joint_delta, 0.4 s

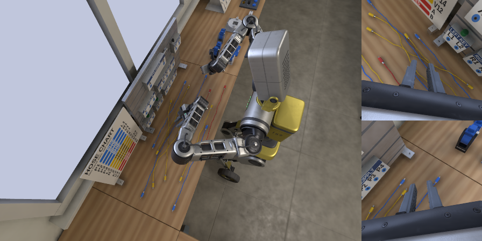R joints 109 45 -110 129 -118 97 -59, 434 -228 197, 51 -40 -77, -62 -78 0, 22. L joints 108 37 -110 127 -114 100 -50, 424 197 193, 48 43 -76, 67 -75 0, 22. Torso joints 363. Base. Camera 176 534 1155, 23 -34 -91, -90 -44 -6

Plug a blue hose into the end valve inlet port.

R425483465411482525624500 L452435440405533508662500
